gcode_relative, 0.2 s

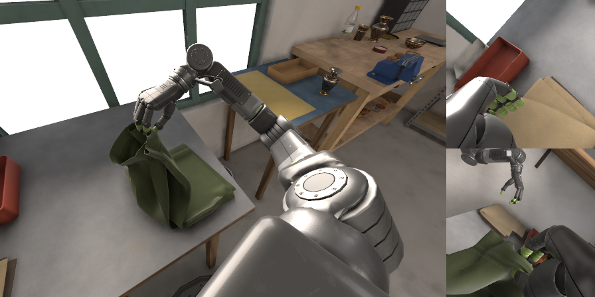R 454 -226 202, 3 42 -91, 5 91 42, 0, tips 17 47 120, 22 62 125, 4 61 125, -13 56 122, -28 58 109. L 413 311 151, 0 0 -100, -87 50 0, 62, tips 15 -9 125, 21 -85 126, 4 -86 125, -12 -86 122, -28 -88 109. Base. Head -48 45. Camera 85 -61 556, 41 -53 -74, -74 -67 6

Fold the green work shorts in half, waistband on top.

T1 G91 G1 X-1.1 Y-17.6 Z-6.9 A1.8 B0.0 C-0.5 S0.0
T1 M100 (middle) -0.1 -1.5 -0.5
T2 G91 G1 X0.0 Y0.0 Z0.0 A0.0 B0.0 C0.0 S62.3
